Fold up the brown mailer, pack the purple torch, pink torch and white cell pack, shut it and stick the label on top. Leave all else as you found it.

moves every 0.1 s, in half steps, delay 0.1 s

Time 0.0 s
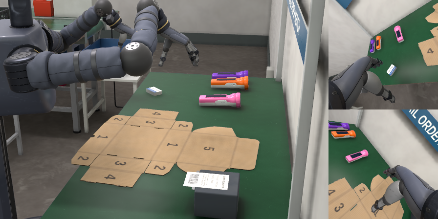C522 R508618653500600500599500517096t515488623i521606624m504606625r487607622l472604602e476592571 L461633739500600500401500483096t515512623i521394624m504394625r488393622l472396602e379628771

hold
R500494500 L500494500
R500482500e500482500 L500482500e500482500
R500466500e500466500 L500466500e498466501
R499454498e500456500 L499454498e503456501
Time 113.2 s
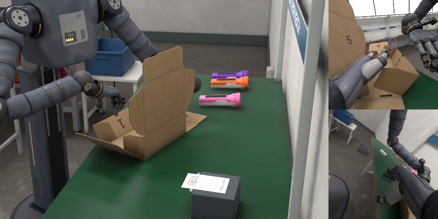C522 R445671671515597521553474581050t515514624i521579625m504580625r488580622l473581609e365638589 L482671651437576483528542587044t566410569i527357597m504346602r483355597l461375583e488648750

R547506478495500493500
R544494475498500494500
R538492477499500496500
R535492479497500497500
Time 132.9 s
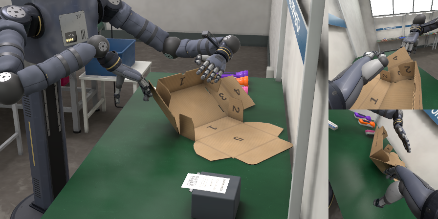C522 R466642634501600500594499534080t515503625i521604625m504592625r488594621l472604602e383614576 L528638664440576474507537593048t549415564i527357597m504347602r483355597l461375583e506629751

R477440560502518499500t500502500i500488500m500490500r500488500l500491504 L570484563
R497450556504526499500t500511500i500488500m500495500r500495500l500491504 L572492563
R513462546504526499500i500489500m500496500r500496500l500492503 L563498555
R512480526503514501500t500510500i500489500l500491501 L535502532
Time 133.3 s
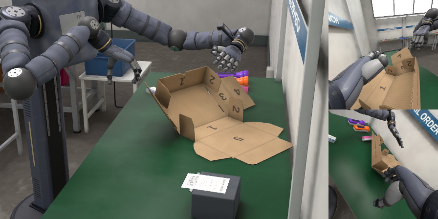C522 R461630646503600502598497519066t515503625i521588626m504579625r488579621l472593608e394611577 L544634677440576474507538592048t549415564i527357597m504347602r483355597l461375583e511621751

Rt500510500i500495500l500489500
R497500499500500500500i500495500l500496500
Rt500503500l500496500 L497498497
Rl500498500
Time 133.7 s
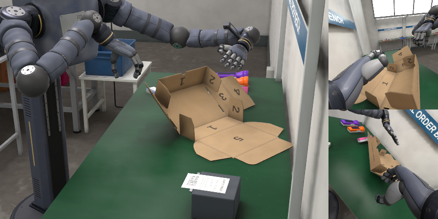C522 R463627649503600503599497513048t515515625i521579626m504577625r488577621l472581609e400610579 L548634681440576474507537592048t549415564i527357597m504347602r483355597l461375583e512618750

Rt501505499i500496499m500498499
Rt500501500i500499500m500501500
Rt500501500m500501500 L498498501
Rt500499500 L496498501
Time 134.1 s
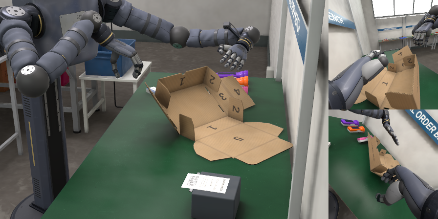C522 R463627650503600503599497513043t515517624i521576625m504577625r488577621l473579609e400610579 L548634681440576474507537593048t549415564i527357597m504347602r483355597l461375583e512618750

Ri500501500
hold
hold
R520490518502516499500
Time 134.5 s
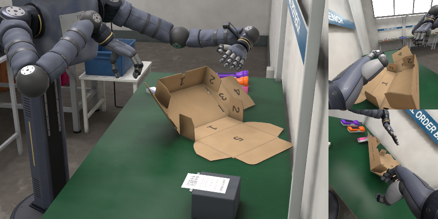C522 R463627650503600503599497513045t515517624i521577625m504577625r488577621l473579609e400610579 L548634682440576474507537593048t549415564i527357597m504347602r483355597l461375583e512618750

R542478538504532499500
R553474546505538496500
R553476546505538496500e585476552
R551480541505538496500e576452544
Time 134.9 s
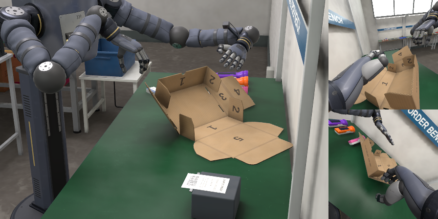C522 R470623656505600505600495493045t515517624i521577625m504577625r488577621l473579609e414609587 L548634682440576474507537593048t549415564i527357597m504347602r483355597l461375583e512618750

R553486534505538496500e566440540
R557496528506536498500e554440537
R560504525506536498500e546442538
R563506521505538496500e542444540
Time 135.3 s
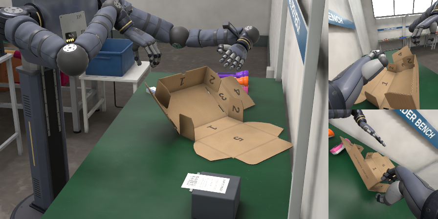C522 R483621664508599507594494465045t515517624i521577625m504577625r488577621l473579609e429597596 L548634682440576474507537593048t549415564i527357597m504347602r483355597l461375583e512618750

R563508519505538496500e543442548
R563508519505538496500e540446551 Le501504502
R561506520505536496500e535452555 Le500496500
R550506520503530497500e530458553
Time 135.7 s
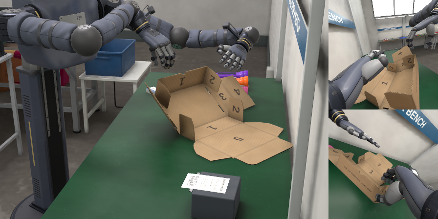C522 R497623668513599507579494439045t515517624i521577625m504577625r488577621l473579609e438585606 L548635682440576474507537593048t549415564i527357597m504347602r483355597l461375583e512619750

R539510520501524497500e524470549
R537508518500520496500e522486547
R534508517501518497500e517498541
R521502511501512497500e509500524
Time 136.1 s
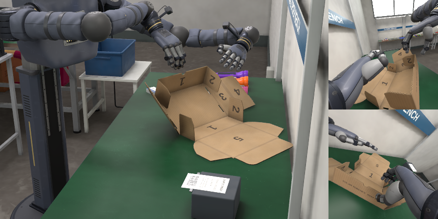C522 R507624673516599506566494425045t515517624i521577625m504577625r488577621l473579609e444578618 L548635682440576474507537593048t549415564i527357597m504347602r483355597l461375583e512618750

R506500504 Le501498502
hold
hold
hold
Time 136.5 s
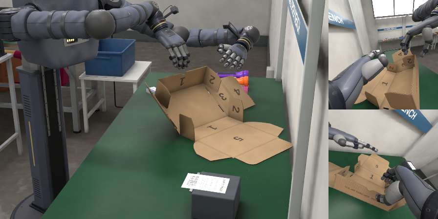C522 R510624674518598505561493421045t515517624i521577625m504577625r488577621l473579609e446578621 L548634682440576474507537592048t549415564i527357597m504347602r483355597l461375583e512618750

hold
R496520506t500505500i500495500m500495500r500495500l500495500
R491542510499500498500
R490550512i500495500m500495500r500495500l500495500
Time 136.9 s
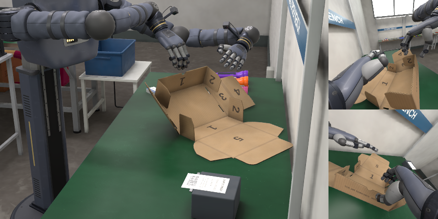C522 R510626675517598505561493421043t515518624i521576625m504576625r488576621l473578609e446579621 L548634682440576474507537593048t549415564i527357597m504347602r483355597l461375583e512618750

R492550512497500499500t500504500i500495500m500495500r500495500l500495500
R492550512497500499500t500504500i500495500m500496500r500495500l500495500e505540513
R492546512497500499500t500504500i500495500m500495500r500495500l500495500e501552508 Le500500500
R495526508t500504500i500495500m500495500r500495500l500495500e500534506
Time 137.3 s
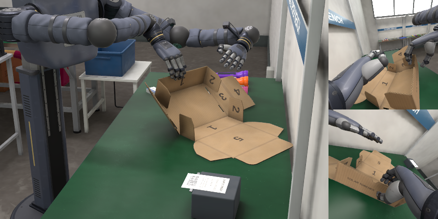C522 R508638677519598504561491422030t515523624i521569626m504569625r488569621l473571609e447586623 L548634682440576474507537593048t549415564i527357597m504347602r483355597l461375583e512619750

R497508503499500498500t500504500i500495500m500495500r500496500l500495500e498512501
Rt500504500i500494500m500495500r500495500l500495500e500502500
Rt500504500i500494500m500495500r500495500l500495500
Rt500504500i500494500m500495500r500495500l500495500
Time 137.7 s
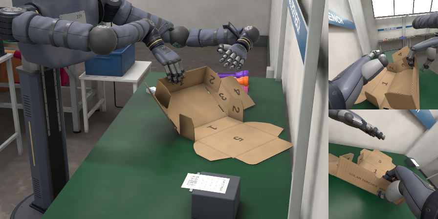C522 R507641678520598503561490422020t515528624i521563626m504563625r488564621l473565609e447591624 L548634682440576474507537593048t549415564i527357597m504347602r483355597l461375583e512618750

Rt500505500i500494500m500495500r500495500l500495500
Rt500505500i500494500m500495500r500495500l500495500
Rt500505500i500494500m500495500r500495500l500495500
Rt500505500i500495499m500495500r500495500l500495500
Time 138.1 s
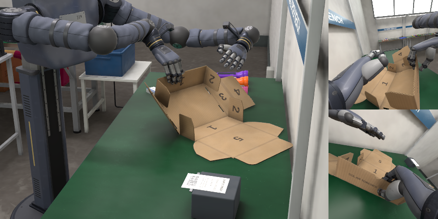C522 R507641678520598503561490422008t515533624i521555626m504557625r488557622l472559609e447591624 L548634682440576474507537593048t549415564i527357597m504347602r483355597l461375583e512618750

Rt499505500m500495500r500495500l500496500
Rt500504499i500496499m500500499r500493500l500494500
Rt501512495i500493497m500499498l501499499
Rt502521491i499488495m500497497r500497499l501498499
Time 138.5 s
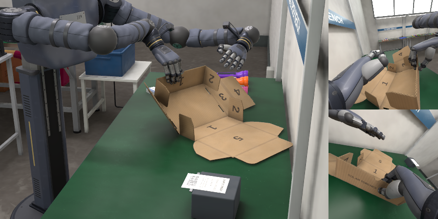C522 R507641678519598503561490422001t515536625i521552626m504552625r487552622l472554610e447591624 L548634682440576474507537593048t549415564i527357597m504347602r483355597l461375583e512618750

Rt503526488i499487494m500495498r501496498l501498499
R499498498t502524490i498486494l500499500
R497498491
R491500482i497485494
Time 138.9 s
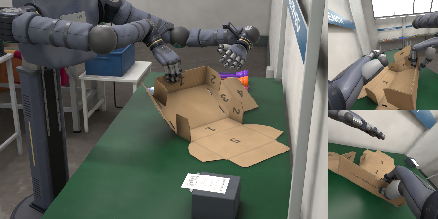C522 R507641678519598503562490422000t516538624i522551625m504551624r487550622l473552609e447591624 L548634682440576474507537593048t549415564i527357597m504347602r483355597l461375583e512618750

R489500476l500499500
R488500473
R486500469
R482500464
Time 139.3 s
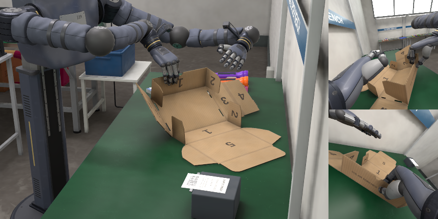C522 R505641673520598503562490422000t515539624i517551626m504551624r488549622l473551609e445591619 L548634682440576474507537593048t549415564i527357597m504347602r483355597l461375583e512618750

R481500460500496500500
R480500456500494500500
R479500455500494500500e471492451
R476500453500492500500i503484493l500499500e469488450 L497500497
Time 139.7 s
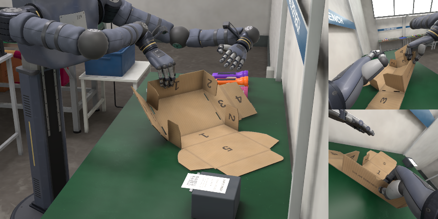C522 R501641665520598504563490423000t515539624i517551626m504551624r488549622l473551609e440591610 L548634682440576474507537593048t549415564i527357597m504347602r483355597l461375583e512618750

R474502452500492500500 L482506481
R470504454498492501500 L469510462
R463512458498492501500 L461510453497502499500
R453526466499492498500 L459512453
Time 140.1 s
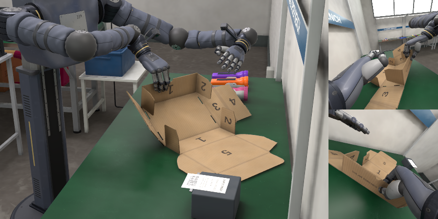C522 R495641655519598505568490427000t515539624i517551625m504551624r488549622l473550609e432589599 L544635678440576474507537593048t549415564i527357597m504347602r483355597l461375583e511620750

R448532470497492497500e459510458 L462512454
R446532471497492497500e461504463 L462512454500502500500
R448534470497492499500 L460512455
R448534470497492499500 L462512454
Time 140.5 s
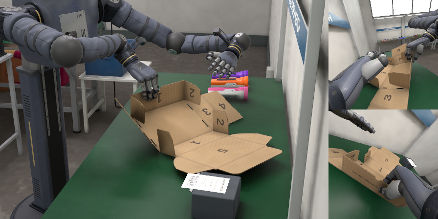C522 R483649647521598504573487433000t515538624i517551625m504551624r488549622l473550609e421592588 L534639666440576475509538592048t549415564i527357597m504347602r483355597l461375583e508627747

R451532471499492498500 L462510454497502499500
R451532471499492498500t501523490 L460512455
R454532472497494499500e455506472 L460512455
R459530475497494499500 L462512454
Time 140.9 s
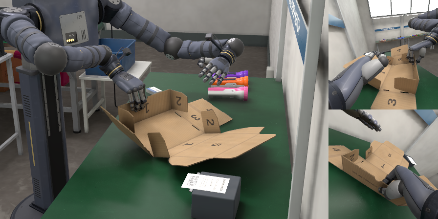C522 R474655641522597505576485437000t515538624i517551625m504551624r488549622l473550609e413595582 L527641657440576475511539592048t549415564i527357597m504347602r483355597l461375583e506630745

R464528477499494498500 L462512454499502498500
R464528477499494498500 L462512454
R466524478499496498500 L462512454e493510481
R472520483499498498500 L462512456498500501500e493510481
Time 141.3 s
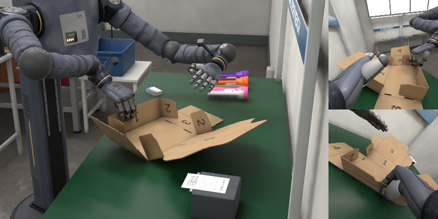C522 R465661636524597504579483441000t515538624i517550625m504551624r488549622l473550609e403597577 L518644647440576476512538592048t549415564i527357597m504347602r483355597l461375583e504633740

R478518487 L466516461498502501500
R483516489 L471524468
R491512493500500500500 L474530471499500498500
R495510498 L478530476
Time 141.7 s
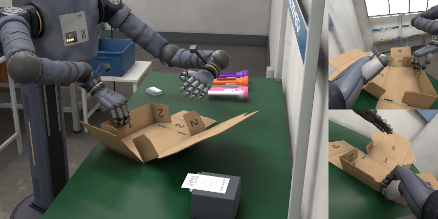C522 R460665632525597504580482442000t514538624i517550625m504551624r488549622l473550609e397599575 L511647638440576476512539591048t549415564i527357597m504347602r483355597l461375583e502635735

L488520485
hold
hold
hold
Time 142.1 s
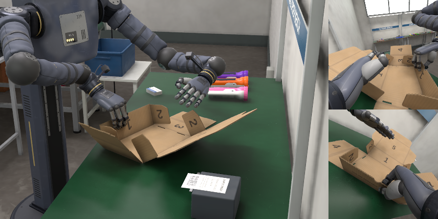C522 R459666632525597504580482443000t514538624i517550625m504550623r488549622l473550609e396599575 L508652635440576475513539591048t549415564i527357597m504347602r483355597l461375583e500637733

R505504496e504494499 L500524489500508500500
R508504493e504492500 L499548479497516499500
R511506490 L498554473497516499500
R511506490 L498550477499514498500
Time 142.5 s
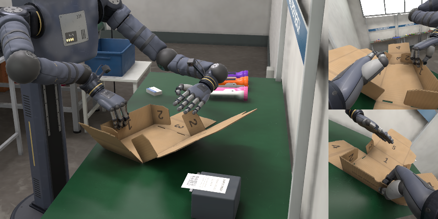C522 R460666632525597504580482443000t514538624i517550625m504550623r488549622l473550609e396598575 L508658632439576479520540589048t549415564i527357597m504347602r483355597l461375583e500637728

L495540487499510498500
L494530496
R503508497 L492524503500502500500
L491520505
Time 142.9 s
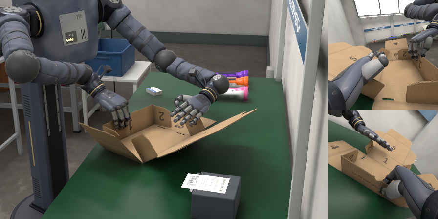C522 R461666631525597504580482443000t514538624i517550625m504550623r488549622l473550609e396597574 L506667630438577482525541588048t549415564i527357597m504347602r483355597l461375583e498636721

L495512504
hold
hold
hold
R503510497 L490506512497512497500
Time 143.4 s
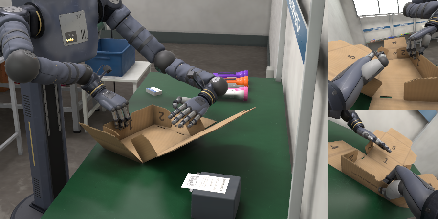C522 R461666631525597504580482443000t514538624i517550625m504550623r488549622l473550609e396597574 L505668631438577482526541588048t549415564i527357597m504347602r483355597l461375583e497637722

R504510494 L479508525492522495500
L469508526494520496500
R503510497 L463506522497512499500
L461506521
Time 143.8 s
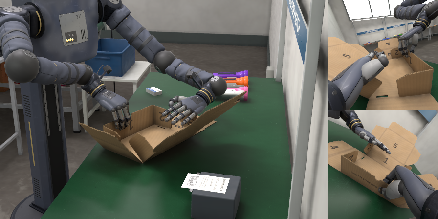C522 R461666630525597504580482443000t514538624i517550625m504550623r488549622l473550609e396597574 L501668635440579486539543581048t549415564i527357597m504347602r483355597l461375583e496639725

L461508521501502504500
L462512523
L463516522e488518536
L466518523
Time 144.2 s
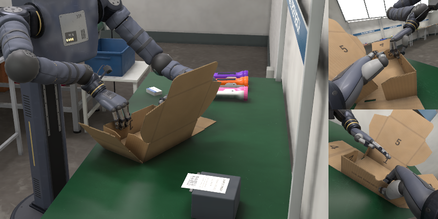C522 R462666630525597504580482443000t514538624i517550625m504550623r488549622l473550609e396597574 L493669639440579487540544581048t549415564i527357597m504347602r483355597l461375583e494643730

L468520523504500505500
L480514514
hold
L498506501
